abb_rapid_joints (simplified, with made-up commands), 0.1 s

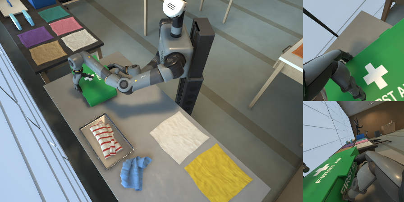R joints -1 11 -51 108 -63 -80 140, 510 -59 69, 82 21 -53, 34 -93 16, 96, tips 16 -11 121, 29 104 124, 6 105 125, -18 105 121. L joints 65 22 -45 65 55 -98 70, 660 57 100, -47 -24 -85, -76 -37 53, 96, tips 17 13 122, 29 -108 122, 6 -108 124, -18 -107 121. Torso joints 631. Base. Camera 293 1003 1106, -7 -60 -80, -100 7 3
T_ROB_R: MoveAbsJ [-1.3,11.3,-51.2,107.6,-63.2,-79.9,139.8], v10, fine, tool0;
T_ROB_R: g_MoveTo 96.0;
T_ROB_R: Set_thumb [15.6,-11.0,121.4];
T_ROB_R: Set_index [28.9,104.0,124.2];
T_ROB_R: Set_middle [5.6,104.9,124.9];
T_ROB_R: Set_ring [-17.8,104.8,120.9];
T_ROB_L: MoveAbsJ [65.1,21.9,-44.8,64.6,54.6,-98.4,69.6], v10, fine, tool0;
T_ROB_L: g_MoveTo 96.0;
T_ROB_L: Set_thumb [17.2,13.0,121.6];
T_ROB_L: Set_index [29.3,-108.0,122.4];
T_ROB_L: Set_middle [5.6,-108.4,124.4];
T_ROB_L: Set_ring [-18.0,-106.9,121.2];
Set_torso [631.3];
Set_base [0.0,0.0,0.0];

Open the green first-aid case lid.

T_ROB_R: MoveAbsJ [1.0,8.3,-50.6,103.3,-65.5,-82.1,141.6], v200, fine, tool0;
T_ROB_R: Set_thumb [32.0,-7.4,122.4];
T_ROB_R: Set_index [29.8,113.7,119.3];
T_ROB_R: Set_middle [5.6,105.7,124.9];
T_ROB_R: Set_ring [-18.0,104.6,120.7];
T_ROB_L: MoveAbsJ [64.3,21.2,-44.3,65.5,56.3,-100.0,70.7], v100, fine, tool0;
T_ROB_L: g_MoveTo 89.7;
T_ROB_L: Set_thumb [17.0,13.1,121.6];
T_ROB_L: Set_index [27.3,-90.3,127.2];
T_ROB_L: Set_middle [5.6,-77.0,124.9];
T_ROB_L: Set_ring [-16.1,-90.3,124.6];
